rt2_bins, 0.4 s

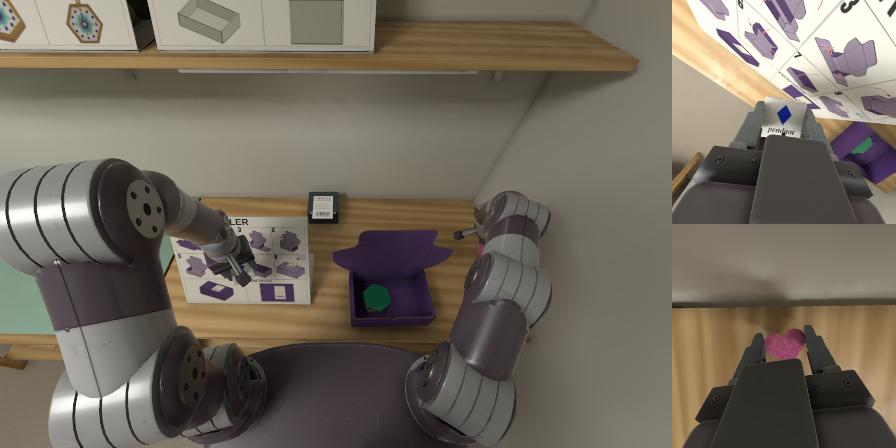R 510 -535 53, 4 -42 -91, -99 -15 2, 56. L 342 248 214, 13 4 -99, 45 -89 3, 53. Base. Head 0 52. Camera 18 -2 826, 61 0 -79, 0 -100 0

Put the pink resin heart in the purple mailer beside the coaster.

0 90 149 148 163 134 169 130 128 128 128 128 128 128 137 128 128 128 128 128
